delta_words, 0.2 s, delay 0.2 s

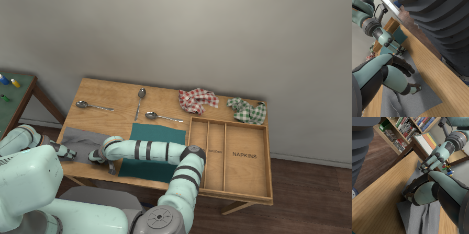R -294 967 285, -1 100 0, -99 -1 13, 0, tips 12 40 102, 19 43 104, 3 44 104. L -435 959 303, 2 100 0, -100 2 7, 28, tips 12 -19 105, 18 -60 105, 4 -60 105. Base. Camera 985, 3 88 47, 100 -3 0

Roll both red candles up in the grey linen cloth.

R right 2 up 12 away 2t504519489i498486493m501492496 L up 10 near 3 ccw 12 tipright 1 open 10t501505500i500495500m500495500 B500500500
